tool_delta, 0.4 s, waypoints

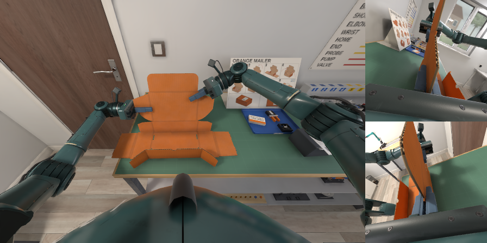R 41 303 453, -86 49 -11, -2 17 98, 3. L -150 352 439, 100 0 3, 3 -18 -98, 3. Base. Head 0 45. Camera 1355, 0 70 71, 100 0 0

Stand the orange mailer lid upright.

R486504508500499501497 L498498500500500500497 B500500500
